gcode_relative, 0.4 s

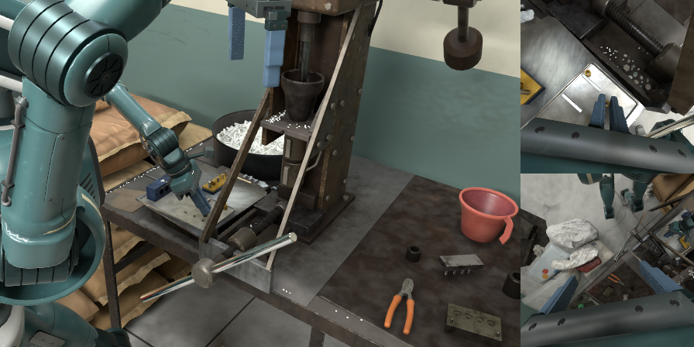R 358 -213 596, 0 0 -100, 0 100 0, 110. L 433 205 77, 44 -23 -87, -46 -89 0, 9. Base. Camera 87 -818 800, 38 78 -49, 91 -41 6

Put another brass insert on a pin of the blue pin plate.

T2 G91 G1 X14.7 Y22.8 Z21.6 A0.0 B0.0 C9.3 S0.1
